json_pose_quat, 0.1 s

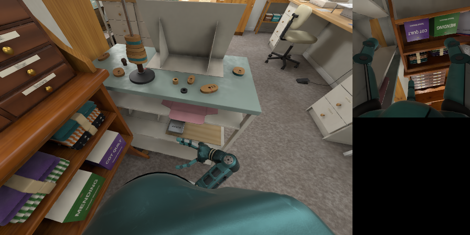R 313 -147 537, 53 84 -8, -63 46 63, 148, tips 0 -85 153, 73 42 153, -73 42 152. Base. Head -24 52. Camera 98 -31 1125, 56 -25 -79, -41 -91 0
{"arm": {"position": [0.313, -0.147, 0.537], "rotation": [0.449, -0.119, 0.725, 0.508], "gripper": 0.148, "thumb": [0.000, -0.085, 0.153], "index": [0.073, 0.042, 0.153], "middle": [-0.073, 0.042, 0.152]}, "base": [0.000, 0.000, 0.000], "head": [-0.421, 0.910]}

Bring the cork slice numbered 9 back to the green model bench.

{"arm": {"position": [0.313, -0.147, 0.513], "thumb": [0.000, -0.084, 0.153], "index": [0.073, 0.042, 0.152]}}
